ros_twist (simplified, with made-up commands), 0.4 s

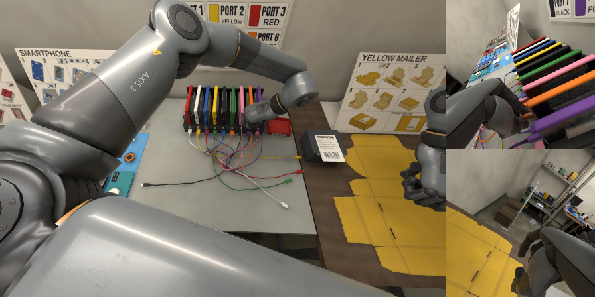R 383 -377 174, 3 -9 -100, -98 -20 -1, 8, tips 18 29 108, 25 64 109, 6 44 75, -13 40 67. L 552 52 91, 19 7 -98, 38 -93 0, 0, tips 15 -36 123, 24 -52 125, 6 -51 124, -14 -43 56. Base. Head 18 58. Camera 115 22 577, 51 17 -84, 31 -95 0

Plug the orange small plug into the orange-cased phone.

right_twist: {linear: {x: 0.000, y: 0.000, z: 0.000}, angular: {x: 0.00, y: 0.00, z: 0.00}}
right_gripper: {position: 0.008}
right_thumb: {thumb_x: 0.000, thumb_y: 0.000, thumb_z: 0.000}
right_index: {index_x: 0.000, index_y: 0.000, index_z: 0.000}
right_middle: {middle_x: 0.000, middle_y: 0.000, middle_z: 0.000}
right_ring: {ring_x: 0.000, ring_y: 0.000, ring_z: 0.000}
left_twist: {linear: {x: 0.018, y: 0.005, z: 0.001}, angular: {x: 0.00, y: 0.00, z: 0.00}}
left_gripper: {position: 0.000}
left_thumb: {thumb_x: 0.003, thumb_y: -0.022, thumb_z: -0.014}
left_index: {index_x: -0.003, index_y: 0.012, index_z: -0.007}
left_middle: {middle_x: 0.000, middle_y: 0.012, middle_z: -0.007}
left_ring: {ring_x: 0.000, ring_y: 0.000, ring_z: 0.000}
cmd_vel: {linear: {x: 0.000, y: 0.000}, angular: {z: 0.000}}
head: {pan: 0.00, tilt: 0.00}
